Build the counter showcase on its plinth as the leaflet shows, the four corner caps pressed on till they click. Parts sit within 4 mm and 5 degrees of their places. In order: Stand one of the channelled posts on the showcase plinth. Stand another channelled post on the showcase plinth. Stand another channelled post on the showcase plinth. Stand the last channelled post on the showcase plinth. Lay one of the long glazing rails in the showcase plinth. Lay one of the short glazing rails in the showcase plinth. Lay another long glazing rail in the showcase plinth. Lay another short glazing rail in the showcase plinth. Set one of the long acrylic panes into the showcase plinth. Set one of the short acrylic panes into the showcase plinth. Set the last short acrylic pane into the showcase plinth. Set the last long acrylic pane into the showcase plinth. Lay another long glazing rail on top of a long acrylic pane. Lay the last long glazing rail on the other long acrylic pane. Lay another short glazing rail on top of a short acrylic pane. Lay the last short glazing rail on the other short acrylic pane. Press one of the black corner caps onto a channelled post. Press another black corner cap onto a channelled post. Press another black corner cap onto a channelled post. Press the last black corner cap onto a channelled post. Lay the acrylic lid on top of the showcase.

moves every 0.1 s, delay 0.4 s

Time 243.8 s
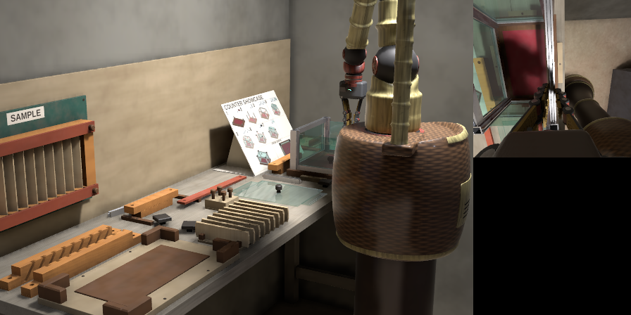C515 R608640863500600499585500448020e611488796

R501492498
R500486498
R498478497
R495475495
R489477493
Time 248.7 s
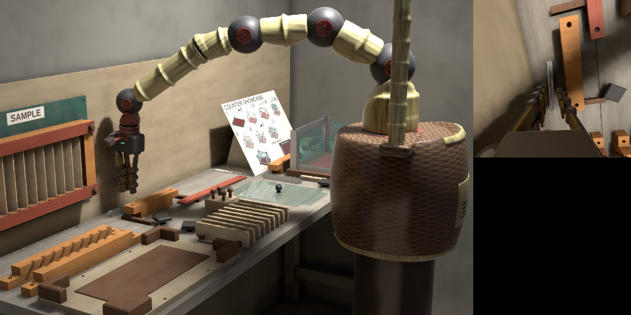C515 R413669767495600506577508437022e509547749

hold
hold
hold
hold
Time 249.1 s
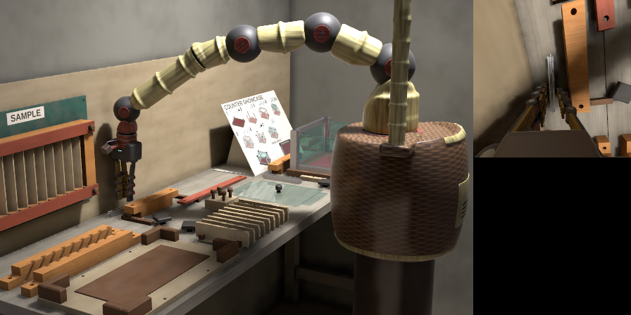C515 R412671767494600506577509437022e509549749

R503497502
hold
hold
hold
hold
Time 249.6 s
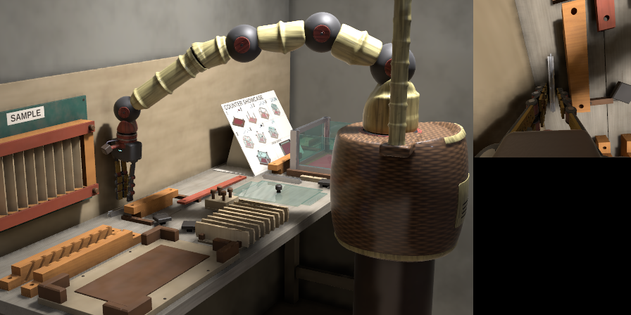C515 R412671767494600506577509437022e509549749

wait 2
R500507501499500501500
R499517501
R500524501
R500521501
R501511501
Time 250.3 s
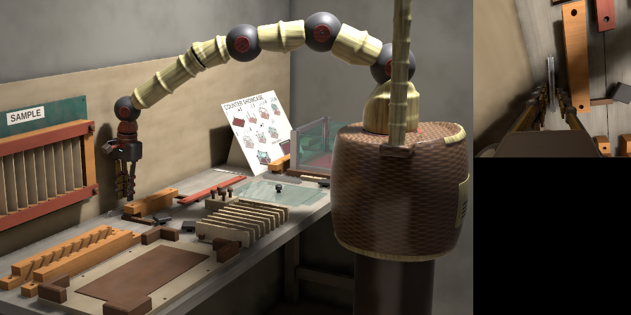C515 R412671768493600506577509437022e509549750

hold
hold
R503498500500500500478
hold
